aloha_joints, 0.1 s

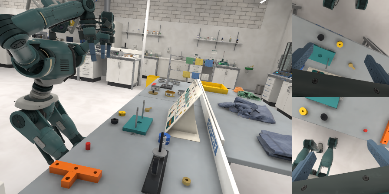R joints 134 61 -91 111 -61 107 36, 362 -261 378, 17 6 -98, 33 -94 0, 110. L joints 131 12 -91 89 -50 97 -100, 351 -16 372, 0 0 -100, 0 100 0, 110. Torso joints 353. Base. Camera 624 -1038 448, -1 96 -28, 99 4 11
[2.282, 0.204, -1.591, 1.554, -0.874, 1.698, -1.752, 1.00, 2.331, 1.065, -1.593, 1.933, -1.070, 1.867, 0.629, 1.00, 0.353, 0.000, 0.000, 0.000]

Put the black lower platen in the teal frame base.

[2.282, 0.202, -1.591, 1.552, -0.874, 1.699, -1.752, 1.00, 2.330, 1.065, -1.593, 1.932, -1.070, 1.867, 0.628, 1.00, 0.353, 0.054, -0.005, -0.044]
